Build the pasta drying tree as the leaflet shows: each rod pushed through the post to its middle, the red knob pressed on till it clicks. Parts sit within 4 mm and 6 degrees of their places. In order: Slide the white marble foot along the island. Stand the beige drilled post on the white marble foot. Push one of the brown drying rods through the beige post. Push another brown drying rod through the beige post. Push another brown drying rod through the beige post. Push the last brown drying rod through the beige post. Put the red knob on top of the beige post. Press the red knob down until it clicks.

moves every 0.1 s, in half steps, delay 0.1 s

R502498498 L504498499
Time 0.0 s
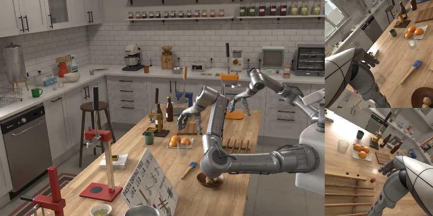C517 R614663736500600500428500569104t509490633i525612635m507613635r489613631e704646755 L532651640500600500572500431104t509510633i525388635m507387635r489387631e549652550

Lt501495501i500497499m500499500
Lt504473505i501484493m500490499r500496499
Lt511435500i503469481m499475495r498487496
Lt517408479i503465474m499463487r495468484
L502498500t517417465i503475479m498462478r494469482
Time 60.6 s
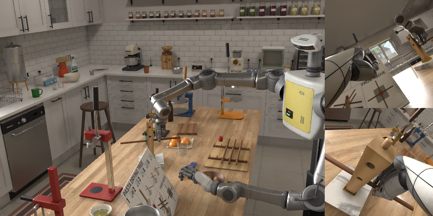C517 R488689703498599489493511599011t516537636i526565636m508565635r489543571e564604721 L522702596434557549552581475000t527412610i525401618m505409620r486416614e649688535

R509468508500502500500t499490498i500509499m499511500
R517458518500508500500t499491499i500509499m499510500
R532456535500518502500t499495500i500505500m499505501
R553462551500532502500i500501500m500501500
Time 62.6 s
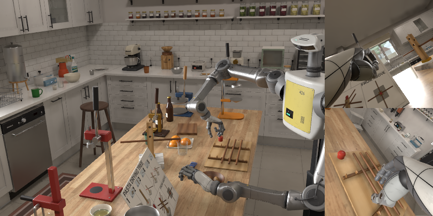C517 R578697725505600501598495518034t514526634i526575635m507576635r489543571e598600766 L522702596434557549552581475000t527412610i525401618m505409620r486416614e649688535

R599538452500552482500
R590534448499548484500
R572526453497538485500e507522505
R550518463496526489500
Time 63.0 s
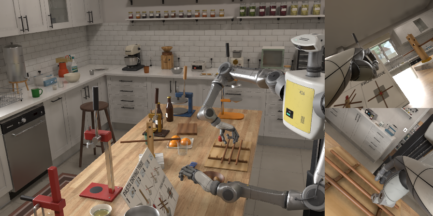C517 R600705714518598497596482478034t514526634i526575635m507576635r489543571e602607769 L522702596434557549552581475000t527412610i525401618m505409620r486416614e649688535

R527510477497516493500
R512504490
hold
hold
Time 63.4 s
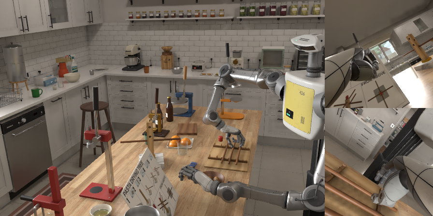C517 R605707710522597494593478470034t514526634i526575635m507576635r489543571e603608769 L522702596434557549552581475000t527412610i525401618m505409620r486416614e649688535

R504506499500500502500t500501500m500499500
R507514497t501504500i500496500m500496500
R509526496m500496500
R511536496t501504500i500496500m500495500
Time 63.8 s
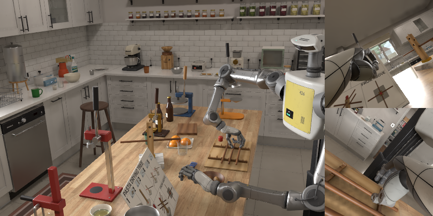C517 R605709710521598494593478470031t515527634i526574635m507574635r489543571e603609769 L522702596434557549552581475000t527412610i525401618m505409620r486416614e649688535

R511542496t500501500i500499500m500499500
R511540498500500502500t501508498i499496499m500496499r500500499
R511534498t500500501i500500501m500499500r500500501
R509526498t500499500i500501500r500500501
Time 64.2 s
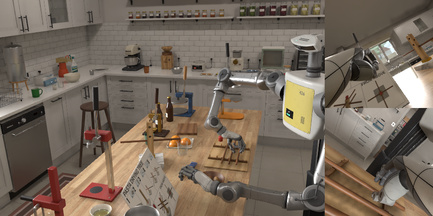C517 R607717709521598493593478470022t515532634i525570635m507570635r489543571e601615768 L521702596434558549552581475000t527412610i525401618m505409620r486416614e649688535

R507518495t500509498i500495499m500495499r500500498
R505510497t500501500i500498500m500500501r500500499
Rt500505499i500498500m500499500
Rt499495502i500502501m500503501r500500501
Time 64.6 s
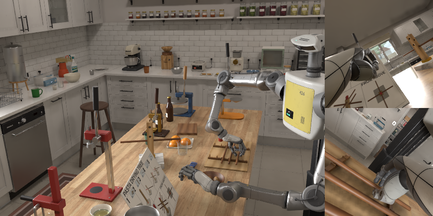C517 R608722709521598493593478470015t516536633i525568635m507567635r489543570e601618767 L522702596434557549552581475000t527412610i525401618m505409620r486416614e649688535

R502498498t499496501
Rm500501500
Rt501507500i500493500m499493500
Rt502514499i500490499m499489498
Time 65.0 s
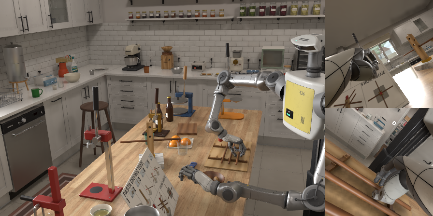C517 R608722709520598493593478470020t516532634i525569636m507569635r489543571e601618767 L522702596434557549552581475000t527412610i525401618m505409620r486416614e649688535

Ri499489498m499488497
Rt502512498i498487496m500487495
Rt504519495i497485494m500487494
Rt505527490i497485493
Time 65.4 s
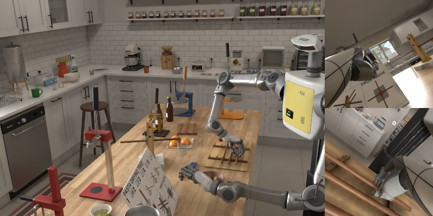C517 R608722709521598493593478470007t516537636i525560635m507560634r489543571e601618767 L522702596434557549552581475000t527412610i525401618m505409620r486416614e649688535

Rt506531488i497485493
Rt507534486
Rt507535485
hold
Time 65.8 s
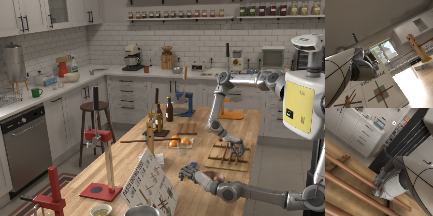C517 R608722709520598493593478470006t516538636i525560635m507560634r489543571e601618767 L522702596434557549552581475000t527412610i525401618m505409620r486416614e649688535

hold
R502496498
R502490498
R502474498
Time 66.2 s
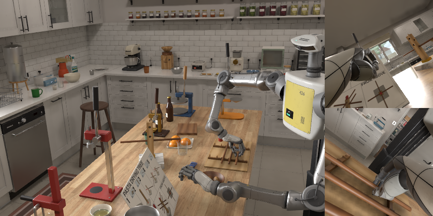C517 R608721709520598493593478470006t516538636i525560635m507560635r489543571e601617767 L522702596434557549552581475000t527412610i525401618m505409620r486416614e649688535

R502458498
R504446499
R504442499
R502450498
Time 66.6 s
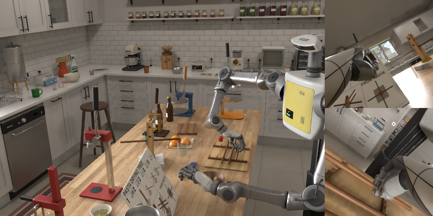C517 R608713709520598493593479470006t516538636i525560635m507560635r489543571e602613769 L522702596434557549552581475000t527412610i525401618m505409620r486416614e649688535

R502466498
R502482498
hold
hold
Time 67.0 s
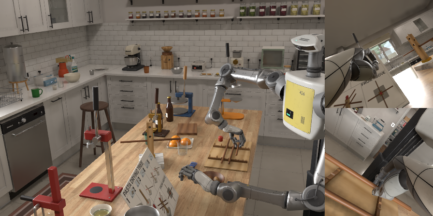C517 R608707709520598493593479470006t516538636i525560635m507560635r489543571e604608771 L522702596434557549552581475000t527412610i525401618m505409620r486416614e649688535

hold
R495488503500506500500
R486474509498514502500
R470454519496528501500
R456438526495538503500
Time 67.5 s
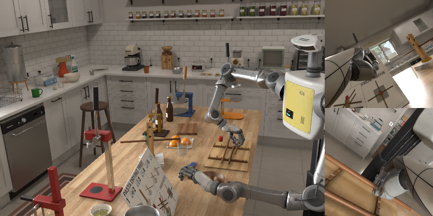C517 R606704710520598492591479466006t516538636i525560635m507560635r489543571e606606772 L521702596434557549552581475000t527412610i525401618m505409620r486416614e649688535

R443426530493546503500
R437420530493552503500 Lt501498497
R431418531493554503500 Lt500498498
R429422529491554504500 Lt501498497
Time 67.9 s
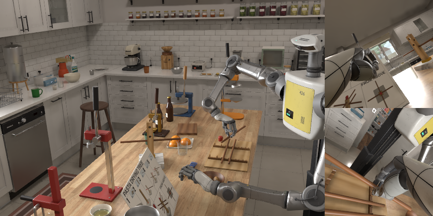C517 R593688716513597481574478436006t516538636i525560635m507560635r489543571e620591777 L522702596434557549552581475000t527412609i525401618m505409620r486416614e649688535

R424428524491556504500 Lt500498498
R420432521491556502500
R417436518491554502500
R415442518491554502500
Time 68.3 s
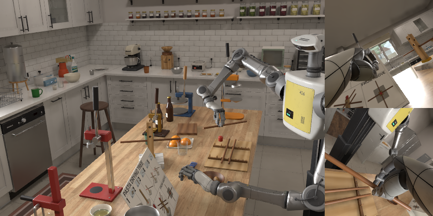C517 R578675721504596473549475416006t516538636i525560635m507560635r489543571e626585778 L522702596434557549552581475000t527412609i525402618m505409620r486416614e649688534

R411450515491556502500
R407456514491556502500
R404466514493554503500
R402474513493556503500
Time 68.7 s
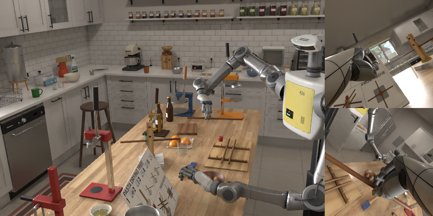C517 R557664725490594468510469405006t516538636i525560635m507560635r489543571e629582778 L522702596434557549552581475000t527412610i525402618m505409620r486416614e649688534

R399482515491556502500
R396490518491556502500
R396500522493556503500
R395508526493556503500e467522493
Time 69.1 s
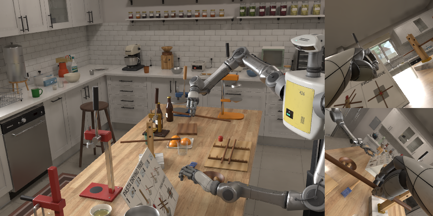C517 R534661730478593469473464411006t516538636i525560635m507560635r489543571e625585778 L522702596434557549552581475000t527412610i525402618m505409620r486416614e649688535

R394516532493556503500
R395520536493556503500 Lt501497498
R397528545494556501500 Lt501498498
R398532551496556501500
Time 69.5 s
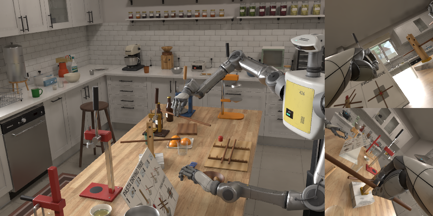C517 R515664736469591474445460426006t516538636i525560635m507560635r489543571e619589776 L522702596434558549552581475000t527412610i525402618m505409620r486416614e649688535

R399536558495556503500
R402536564495556503500
R404538571496556501500
R408538574496556501500
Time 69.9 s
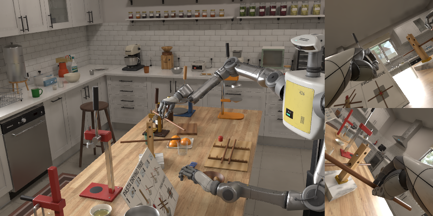C517 R493671749460590483422457454006t516538636i525560635m507560635r489543571e611600774 L522702596434558549552581475000t527412610i525402618m505409620r486416614e649688535

R418536574496552501500
R431534570498546500500
R451524553500536500500
R469516533500524502500
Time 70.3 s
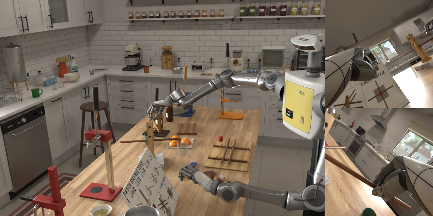C517 R476679765457590494411457486006t516538636i525560635m507560635r489543571e604618769 L521702596434558549552581475000t527412610i525402618m505409620r486416614e649688535

R487506516502512502500
Lt501497498
Lt501498498
hold
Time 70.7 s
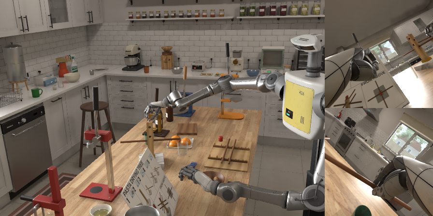C517 R471681770456590498410456495006t516538636i525560635m507560635r489543571e601624766 L522702596434557549552581475000t527412610i525402618m505409620r486416614e649688534

hold
hold
hold
R505496495
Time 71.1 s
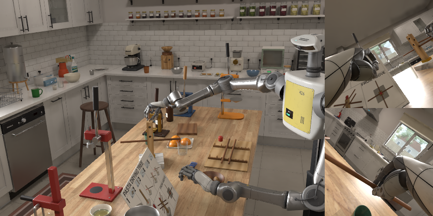C517 R471681770456590499410456495006t516538636i525560635m507560635r489543571e601625766 L521702596434557549552581475000t527412610i525402618m505409620r486416614e649688534

hold
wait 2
R505498495
R505498493500502500500
R507498487
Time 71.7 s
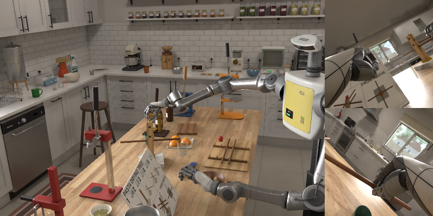C517 R471681770456590499410456495006t516538636i525560635m507560635r489543571e602626766 L522702596434557549552581475000t527412610i525402618m505409620r486416614e649688534

R507496483500502502500
R507498483
R508498481
R506496479
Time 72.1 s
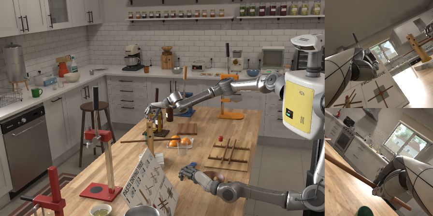C517 R472681767456590499410456497006t516538636i525560635m507560635r489543571e603629767 L522702596434557549552581475000t527412610i525402618m505409620r486416614e649688534

R506496481
R505498487
R504498491
hold
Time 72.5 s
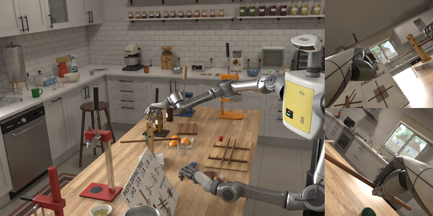C517 R472682764456590499410456497006t516538636i525560635m507560635r489543571e604631766 L522702596434557549552581475000t527412610i525402618m505409620r486416614e649688534

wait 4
R504496499
hold
hold
hold
R505496493
R505496485
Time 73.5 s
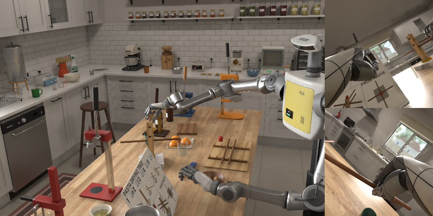C517 R472681764456590499410456496006t516538636i525560635m507561635r489543571e604631766 L522702596434557549552581475000t527412610i525402618m505409620r486416614e649688535

R507496467
R508498451
R509500433
R509498422
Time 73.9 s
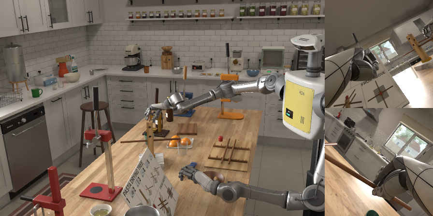C517 R473681758456590499410456497006t516538636i525560635m507561635r489543571e605634766 L522702596434557549552581475000t527412610i525402618m505409620r486416614e649688534

R509498414
R509498414
R509498412
R509498412
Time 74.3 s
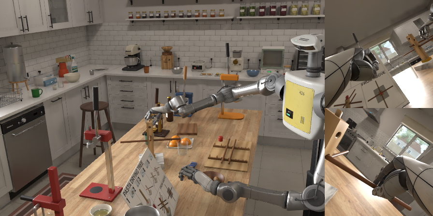C517 R474682741456590499410456497006t516538636i525560635m507560635r489543571e605642763 L522702596434557549552581475000t527412610i525402618m505409620r486416614e649688534

R508498416
R508498420
R508498430
R507498442
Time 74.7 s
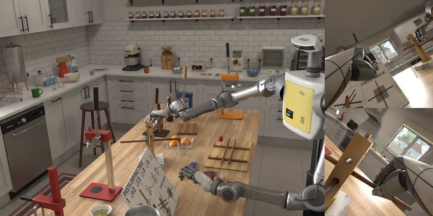C517 R474682724456590499410456497006t516538636i525560635m507560635r489543571e602649757 L522702596434557549552581475000t527412610i525402618m505409620r486416614e649688535

R505498462
R504498480
R504498493
hold
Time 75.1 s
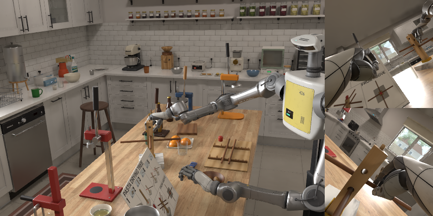C517 R475682716456590499410456497006t516538636i525560635m507561635r489543571e601652754 L522702596434557549552581475000t527412610i525402618m505409620r486416614e649688535

hold
R503496496t501505499i499496499m499494498
R505494497t500499500i500499500m500499500
Ri500501500m500501500
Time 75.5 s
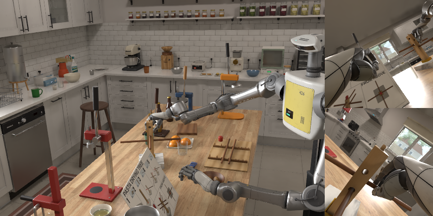C517 R475682716456590499410456497007t516537636i525560635m507560635r489543571e601652754 L522702596434557549552581475000t527412610i525402618m505409620r486416614e649688535

R506492499
R506492499t500501500i500501500m500502500 Lt501498497
R506490499i500501500 Lt500498498
R511482498t499496499i500505500m500505500e497486505 Lt501498497
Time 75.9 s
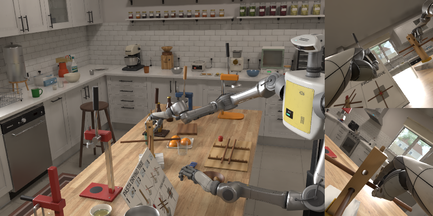C517 R475681716456590499410456497011t516535636i525562635m507563635r489543571e601651754 L522702596434557549552581475000t527412609i525402618m505409620r486416614e649688535

R516474499t499493498i500509500m500508500 Lt500498498
R526470505502494500500t499492498i500511500m500511500
R538472514502486500500t499493499i500511500m500510500
R554478525502476500500i500506500m500506500
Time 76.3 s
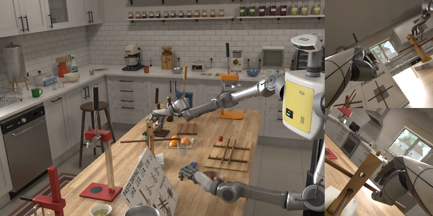C517 R479677716456590499411456494028t515529634i525572635m507572635r489543571e603648758 L521702596434557549552581475000t527412609i525402618m505409620r486416614e649688535

R570488530504464501500i501502500m500502500
R585498525504454501500
R593502514504448501500i500499500
R596502499506444499500
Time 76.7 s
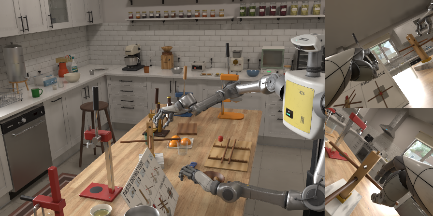C517 R496675721457589488418455465034t514526634i526576635m507576635r489543571e617631774 L522702596434557549552581475000t527412610i525402618m505409620r486416614e649688535

R599502483506444499500
R600500471504446499500 Lt501497498
R599500462504446499500 Lt501498498
R598498458507446497500
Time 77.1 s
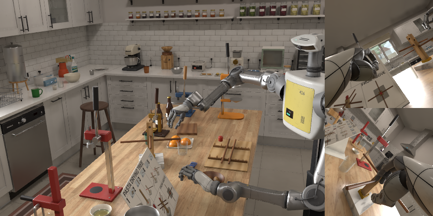C517 R515676715463590477438457434034t514525634i525576635m507576635r489543571e622609779 L522702596434557549552581475000t527412610i525402618m505409620r486416614e649688535

R599500454507448497500e485424491
R599500450505446497500e489452492
R602504449505444495500
R597508452507444495500 Lt501497497
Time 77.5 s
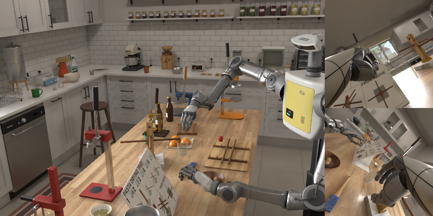C517 R535676705474592470466462414034t514525634i525576635m507576635r489543571e621596778 L522702596434557549552581475000t527412610i525402618m505409620r486416614e649688535

R595510453507442495500 Lt501498498
R592514459507442495500
R586516466507442495500
R583520474507442495500
